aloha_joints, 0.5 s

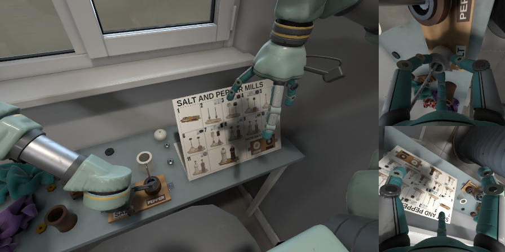R joints 120 63 -84 124 -113 139 103, 336 -303 333, 0 0 -100, 0 100 0, 142, tips 0 -82 147, 71 41 147, -71 41 147. L joints 106 9 -130 134 -145 85 -50, 389 86 58, 37 12 -92, -84 -37 -39, 40, tips 0 28 147, 25 -16 147, -22 -14 146. Torso joints 326. Base. Head -21 44. Camera 102 -31 584, 67 -26 -70, -36 -93 0
[1.850, 0.161, -2.271, 2.343, -2.532, 1.491, -0.866, 0.28, 0.000, 0.028, 0.147, 0.025, -0.016, 0.147, -0.022, -0.014, 0.146, 2.088, 1.101, -1.462, 2.160, -1.968, 2.429, 1.802, 1.00, 0.000, -0.082, 0.147, 0.071, 0.041, 0.147, -0.071, 0.041, 0.147, 0.326, 0.000, 0.000, 0.000, -0.367, 0.770]

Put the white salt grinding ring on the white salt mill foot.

[1.843, 0.167, -2.280, 2.332, -2.539, 1.481, -0.873, 0.18, 0.000, 0.028, 0.147, 0.019, -0.015, 0.146, -0.017, -0.013, 0.145, 2.088, 1.101, -1.462, 2.160, -1.968, 2.429, 1.802, 1.00, 0.000, -0.082, 0.147, 0.071, 0.041, 0.147, -0.071, 0.041, 0.147, 0.326, 0.000, 0.000, 0.000, -0.367, 0.770]
